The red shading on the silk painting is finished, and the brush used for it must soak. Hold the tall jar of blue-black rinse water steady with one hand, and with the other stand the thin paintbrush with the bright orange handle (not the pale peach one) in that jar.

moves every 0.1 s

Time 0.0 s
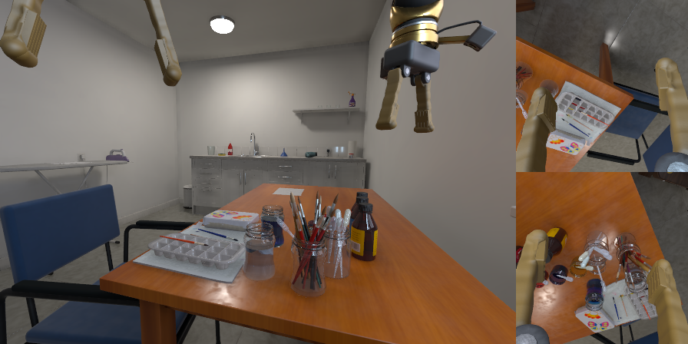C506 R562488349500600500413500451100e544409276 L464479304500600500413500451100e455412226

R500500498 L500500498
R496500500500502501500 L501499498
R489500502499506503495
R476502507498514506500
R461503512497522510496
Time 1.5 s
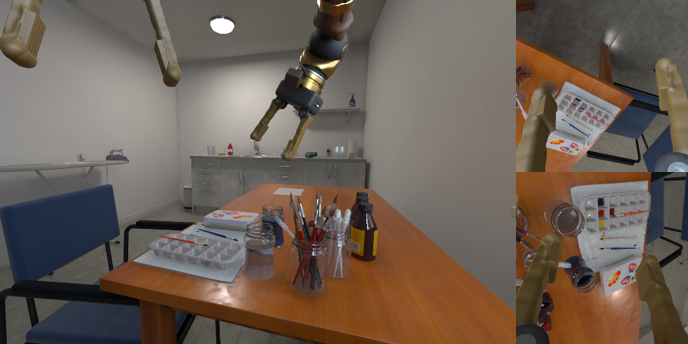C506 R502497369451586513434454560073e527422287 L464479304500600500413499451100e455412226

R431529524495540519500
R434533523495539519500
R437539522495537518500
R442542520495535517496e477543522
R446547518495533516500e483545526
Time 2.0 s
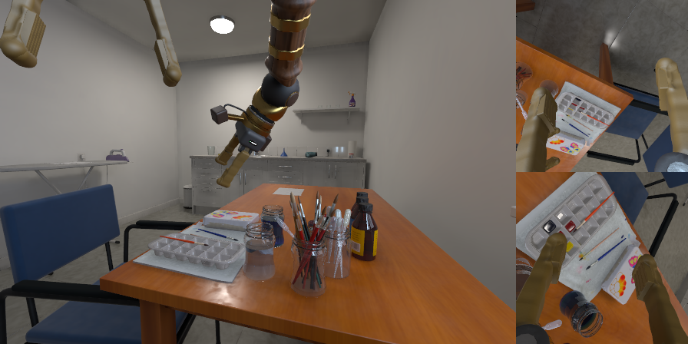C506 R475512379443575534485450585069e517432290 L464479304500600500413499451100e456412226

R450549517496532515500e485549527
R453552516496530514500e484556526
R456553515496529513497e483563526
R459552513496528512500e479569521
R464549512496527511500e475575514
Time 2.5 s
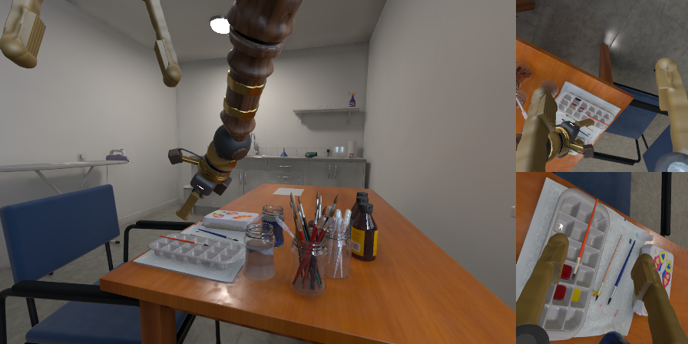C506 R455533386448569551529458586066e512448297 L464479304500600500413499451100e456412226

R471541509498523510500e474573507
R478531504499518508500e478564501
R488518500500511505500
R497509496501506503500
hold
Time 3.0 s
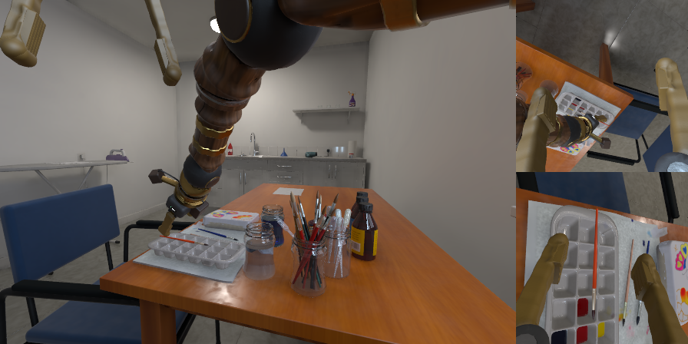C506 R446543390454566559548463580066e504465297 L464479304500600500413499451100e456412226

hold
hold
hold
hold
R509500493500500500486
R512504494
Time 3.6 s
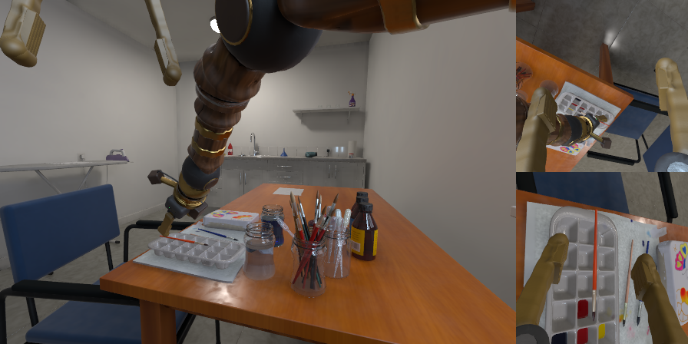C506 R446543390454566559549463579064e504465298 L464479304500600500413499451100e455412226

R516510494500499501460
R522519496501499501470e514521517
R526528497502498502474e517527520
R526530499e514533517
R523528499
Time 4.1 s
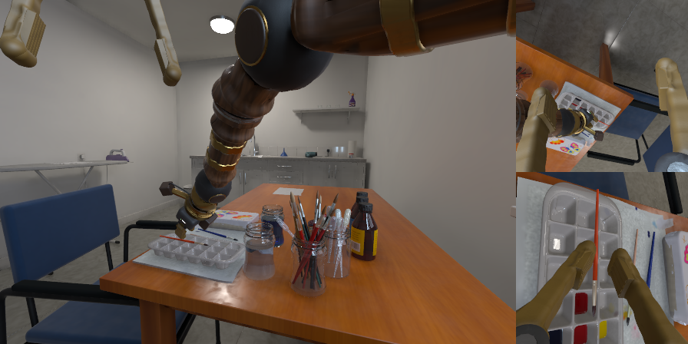C506 R451551392452565559548463580015e508470302 L464479304500600500413499451100e455412226

R517521499
R514516498
R511509495
hold
hold
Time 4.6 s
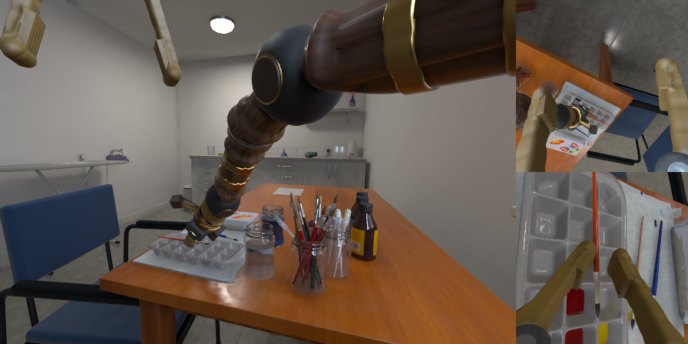C506 R454558396452565559547463580015e512476306 L464479304500600500413499451100e455412226

hold
hold
R508499488500500500485
hold
hold
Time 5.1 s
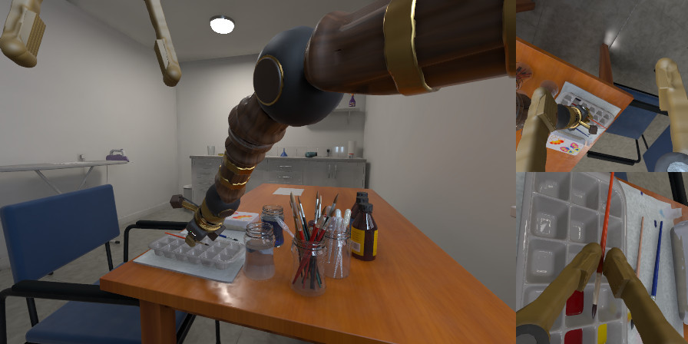C506 R454558396452565559547463580004e512477306 L464479304500600500413499451100e455412226

hold
hold
hold
hold
R507492487500500501500 L497503504502498496496
R506485485 L494508510504497491484
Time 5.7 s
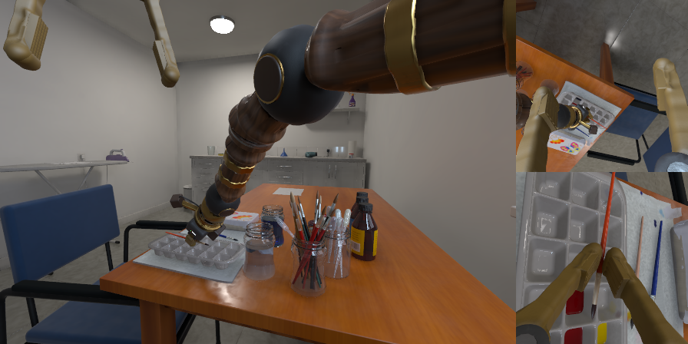C506 R454558396452566558547463580003e512476306 L464479304500600500413500451096e455412226

R505477481502498501500 L489514517507495485500
R506472478503497501500e496479495 L486517521509494481500
R508468477504496500500 L485519524510492479486
R511458471506493499500 L482524531512490473500
R516446464508490498500e497452482 L478529539515488468483
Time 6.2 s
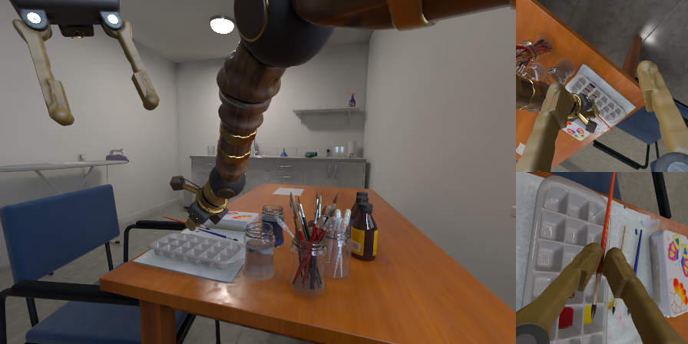C506 R456543391449561560544459580003e508463300 L457488315529595515424532444067e440416229

R522440454510487498500e506441480 L473533545517487463500
R526441446511485497500e520436483 L471534547519486461484
R528449437511483497500e527440484 L472534549519485460500
R530456432511483496500e532445485 L474534549519485460491
R528464431510483496500e528455484 L483532549518485462500
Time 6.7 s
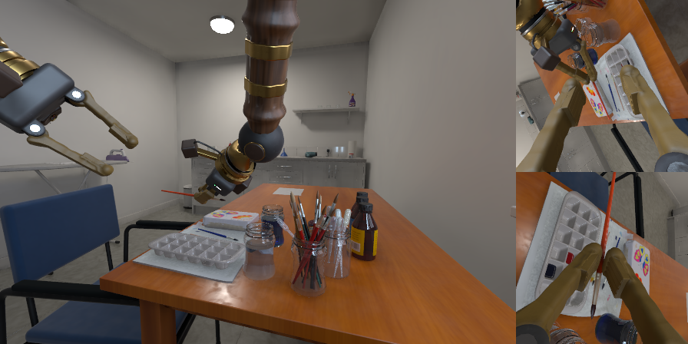C506 R469521370440554559526443578003e512435287 L447501335567560544465577447038e410440235

R526470434509484497500e529463488 L495529546516486465500
R521478446507487498500e525474494 L506523537513489473500
R515484460505490499500 L512515526509492481500
R508491475 L512507514
L509502506503497495500
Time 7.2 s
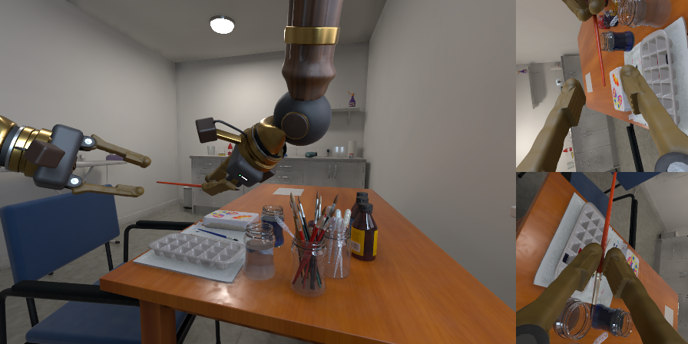C506 R476514353434551555514436576003e520421279 L448509348575532558495590457038e402467241

R500498493500498500500
hold
hold
hold
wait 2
R501499496 L501499496
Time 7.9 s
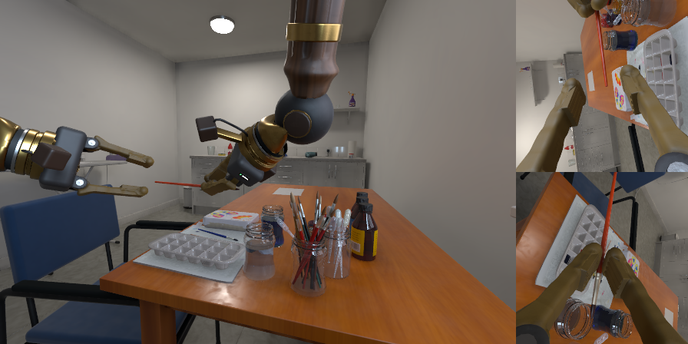C506 R476514352433551554513436576003e521420279 L449509349575530560498591458038e402468241

L502499496
hold
hold
hold
L506501500500500502496
R500499498 L512503503501501504487
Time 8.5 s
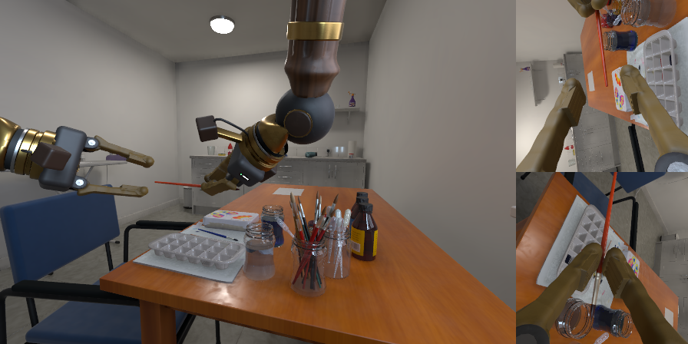C506 R476513352433551554513436576003e521420279 L450509349574530560497591458034e402468241

L520507507501501506500
L523509510501500506495
L522509510
L518507509500500502500
L512504505
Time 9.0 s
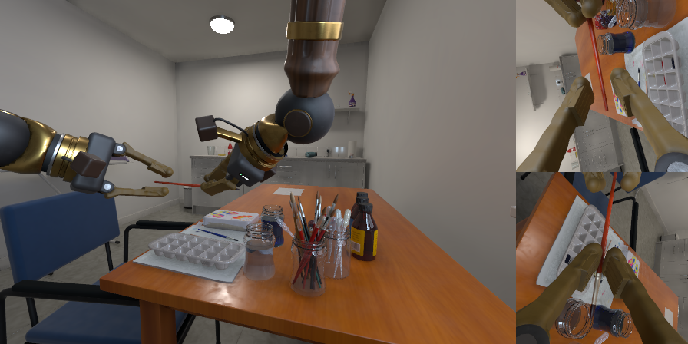C506 R476513352433551554513436576003e521420278 L457512353573534559491591459020e408468246

hold
hold
hold
L501499497500499500480
hold
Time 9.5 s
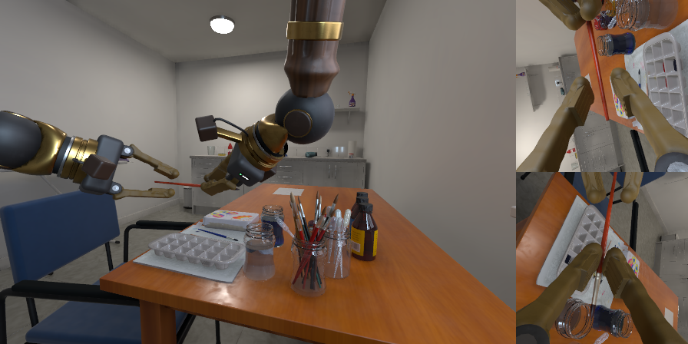C506 R476513352433551554513436576003e521420278 L459513354573535559491590458020e410469247

hold
L501499497500500500500
hold
hold
hold
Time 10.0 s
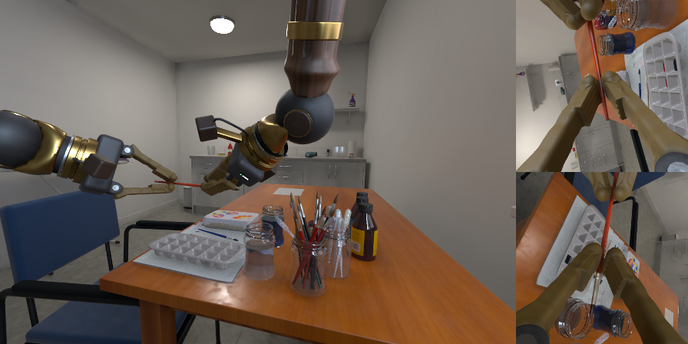C506 R476513352433551554513436576003e521420278 L459513354573535559491590458002e410469247

hold
hold
hold
R500499498500500500524
hold
hold
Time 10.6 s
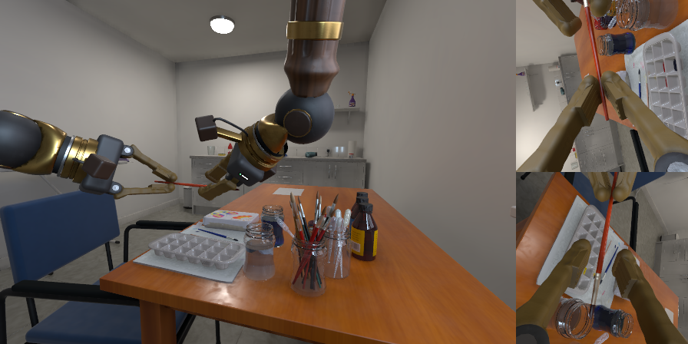C506 R476513352433551554513436576030e521420278 L459513354573535559491590458002e410469247

hold
R504497497501500499503
R509493495501499498500
R520484492503497495508
R533474489504494491500
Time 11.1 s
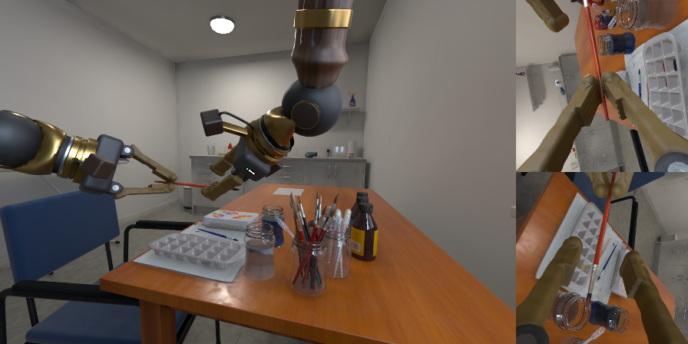C506 R480511350434552554509434575041e522418277 L459513354573535559491590458002e410469247

R541471498507490483511
R543474517510485474500
R539484542514481465509
R532495564516478460500e507519538 L500500498
R526503577517478459508e484536547
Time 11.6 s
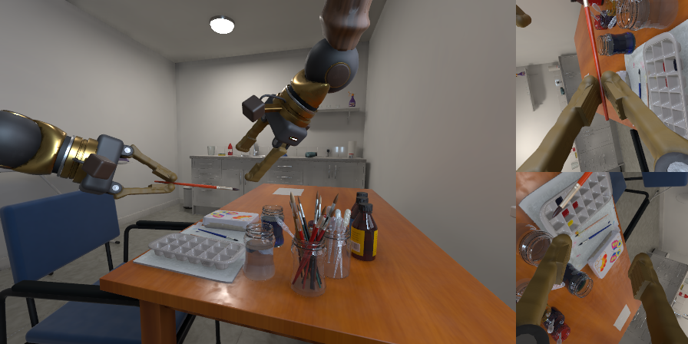C506 R494503363446568549464428560063e533412276 L459513354573535559491590458002e409469247

R521508582517478458500e466551550
R518510582517478459508e457563551
R517512581517478459500e458574552
R516516577517478459507
R517521572517478460500
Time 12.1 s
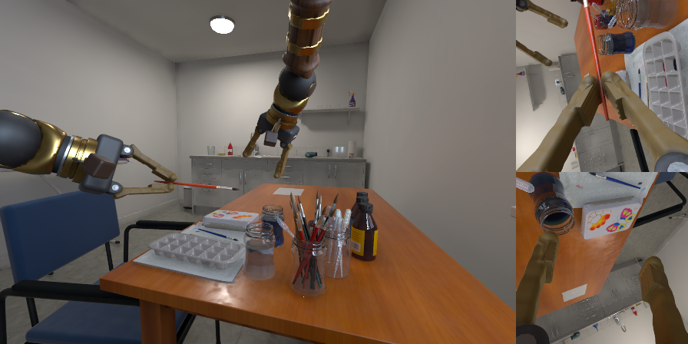C506 R501508398472580554415453525083e522431293 L459513354573535559491590458002e410469247

R517530562516479463504
R517540549514481466500
R518549533512484472500
R517554518510487478500
R515550507508491484503
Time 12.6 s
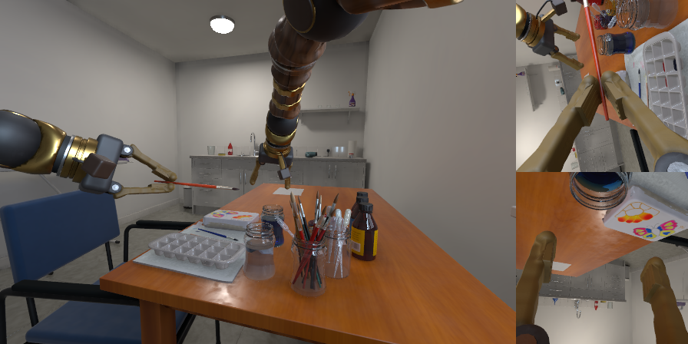C506 R507525416491577563400491497090e519454306 L459513354573535559491590458002e410469247

R513541500506494489500
R510527497504496493500
R507514496
hold
hold
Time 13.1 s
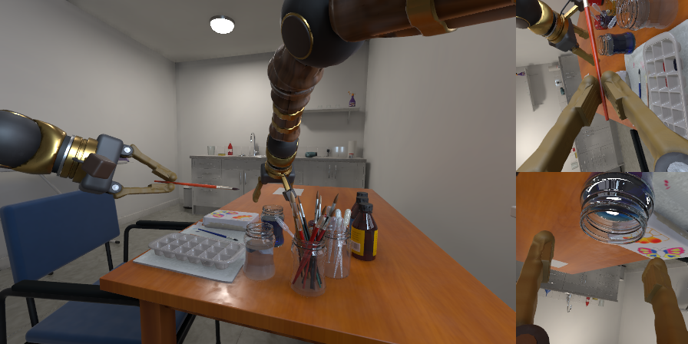C506 R509534417495575566400500492090e519460308 L459513354573535559491590458002e410469247

hold
hold
R502503496
R502509496
R501518496
R502523496
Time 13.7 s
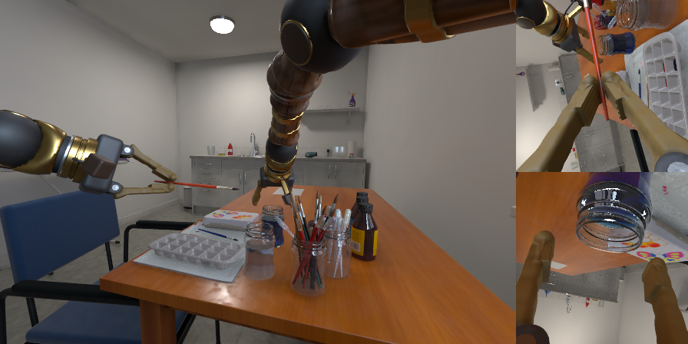C506 R509537417495575566400500492090e519463308 L459513354573535559491590458002e410469247

R502526496
R503526495
R504522496
R504517496
R505510496
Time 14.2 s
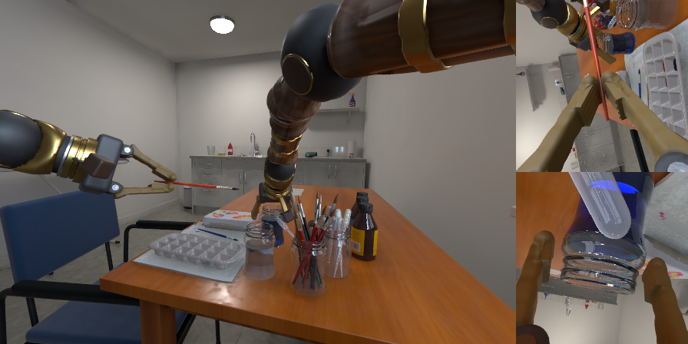C506 R508548417495575566400500492090e519470310 L459513354573535559491590458002e410469247

R505503496501501500500
hold
R505498495501500500460
R504497495501500500460
R505497496500500501460
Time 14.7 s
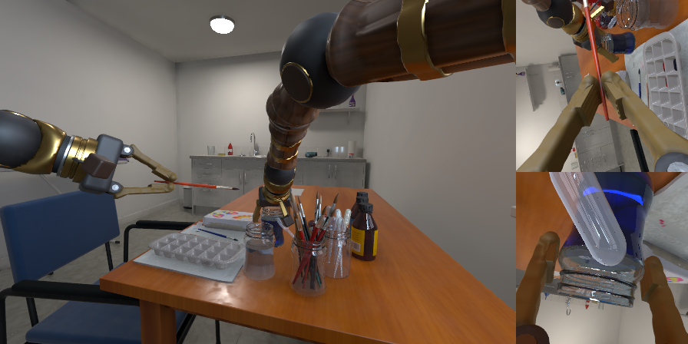C506 R508549417495575566400501493073e519471310 L459513354573535559491590458002e410469247

R504497496500500501460
R504497496500500501490
R504497496501500500490
R505497496501501500490
hold
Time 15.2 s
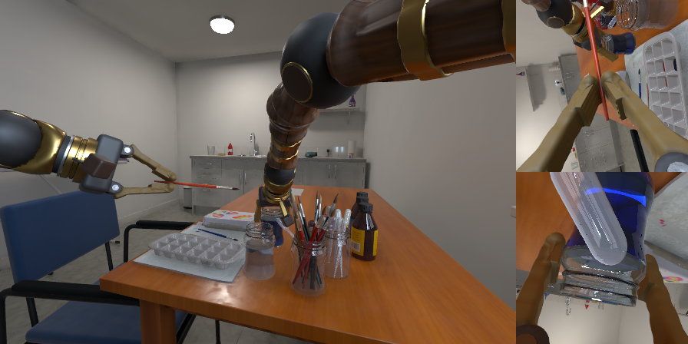C506 R508549417495575566400500493072e519471310 L459513354573535559491590458002e410469247

hold
hold
hold
hold
hold
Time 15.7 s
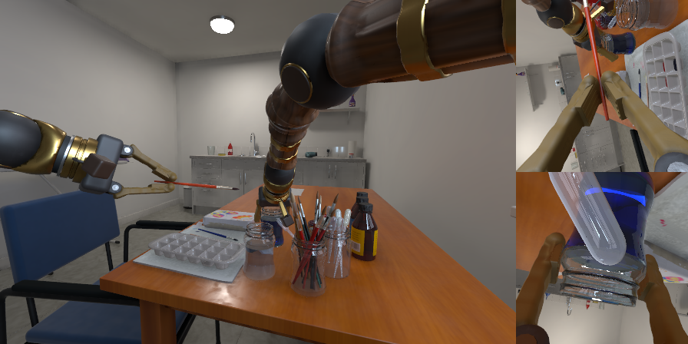C506 R508549417496575566400500493072e519471310 L459513354573535559491590458002e410469247

hold
R505497497
hold
hold
hold
R504491496 L499496497502501503500
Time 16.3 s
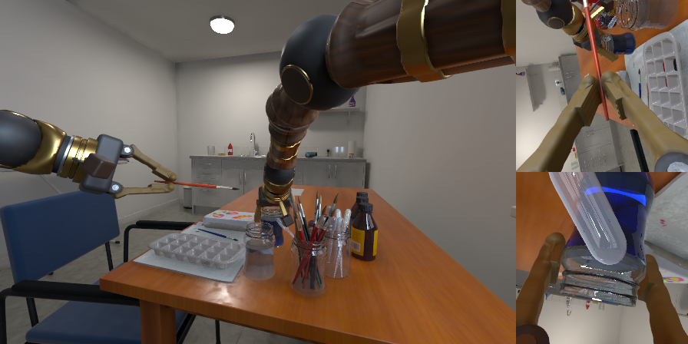C506 R508549417496575566400500493072e519472310 L459513354573535559491590458002e410469247

R503485496501499501500 L497491496505503506500
R500474494 L493483494510506511500
R496463492500498501500 L489476492514509516500
R486454488500496501500 L486469491518511519500
R476453484500493500500e488491491 L485466490519512522500
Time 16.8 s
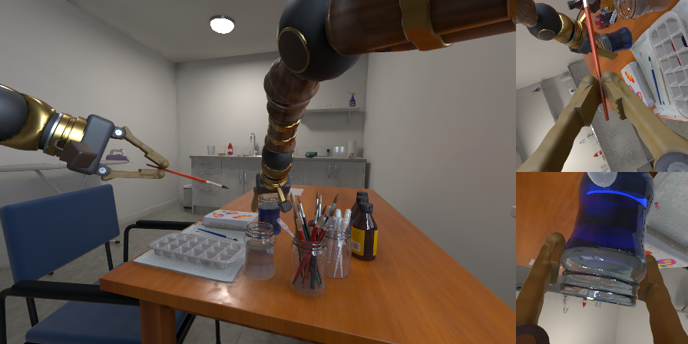C506 R505539415493575566401500490072e518464308 L455505353572539558470592476002e409463245

R463462478501489500500 L485465491520512523500
R455475473501485500500 L486466492521512523500
R452487465500482501500 L487469494521513523500
R455493459500479501500 L488471496521513523500
R460496452500477501500 L490473498521513524500
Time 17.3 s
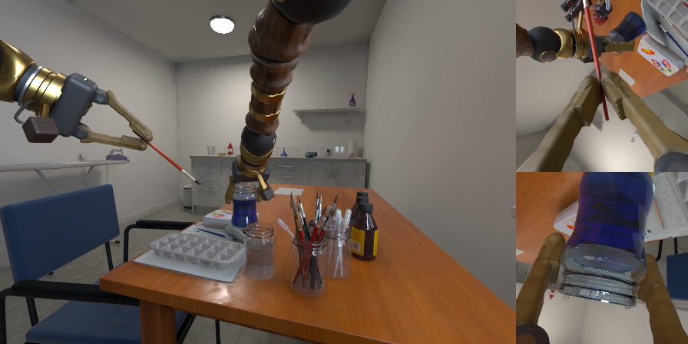C506 R486532403479575563405501467072e515452302 L449492351568545557440579509002e408455242

R464497447500476501500 L493475501521512524500
R467499442499475501500 L496478503521512524500
R470499440499474501500 L497481506521512523500
R471499439499474501500 L500484507521513523500
R473498440500474501500 L504487508521513523500
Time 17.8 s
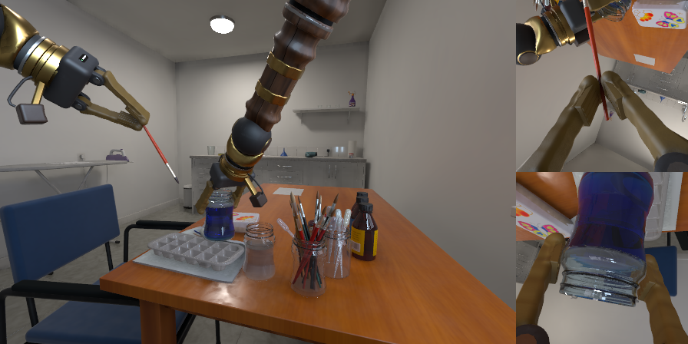C506 R472531381458575552423500437072e530438304 L447484355563550559423548541002e411450242

R475498444500476501500 L511491509520511522500
R479498451500479501500 L517496509518510519500
R485499462500484501500 L522501508513507514500
R491499473499489500500 L524505506508505509500
R495499484 L522507503505502505500
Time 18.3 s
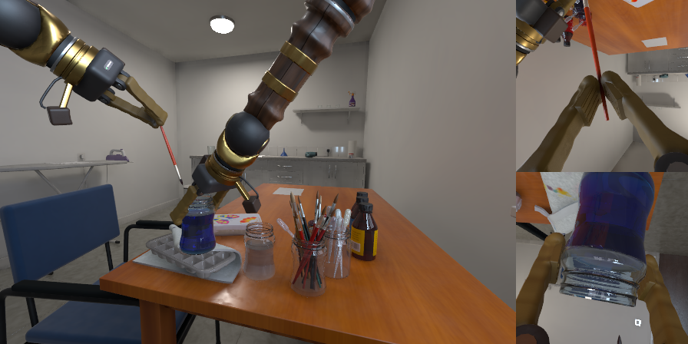C506 R465531365446574540441500420072e540436306 L454484359559552562421521557002e416450246

R499499491500497500500 L517506501503501503500
L511503498
hold
hold
hold
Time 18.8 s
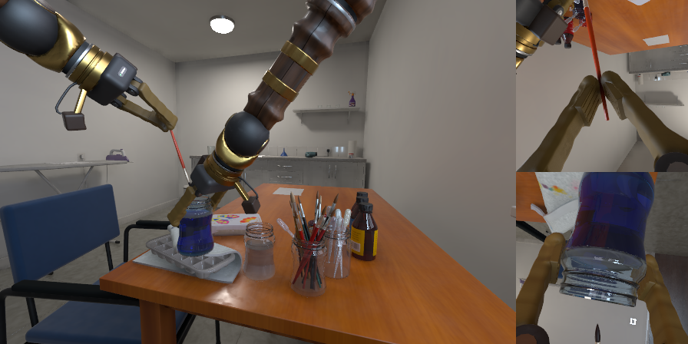C506 R464531363445574539442500419072e541436306 L457485360558552563421519558002e418450247

hold
hold
L503506498
L504515498500501501500
L508529499
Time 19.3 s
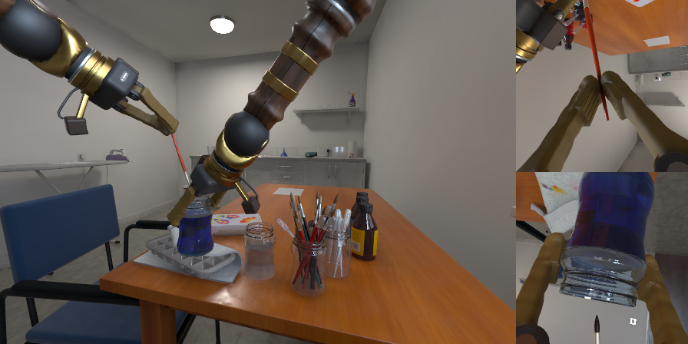C506 R464531364445574539442500419072e541436307 L457488361558552562421518559002e418451247

L510540500
L513548500
L513552500
L513549499
L512544499
